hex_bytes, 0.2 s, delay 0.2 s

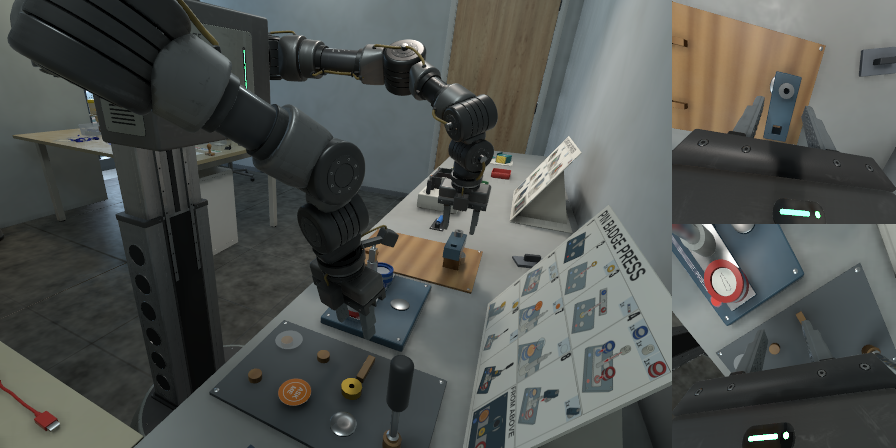R 45 374 480, 21 96 20, 70 0 -72, 49. L 326 343 832, 12 96 24, 89 0 -45, 54. Base. Camera 451, 1 38 92, 100 -3 0

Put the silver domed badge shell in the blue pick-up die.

66B9857AE7C18428BA8E9800800800800800800836800800800
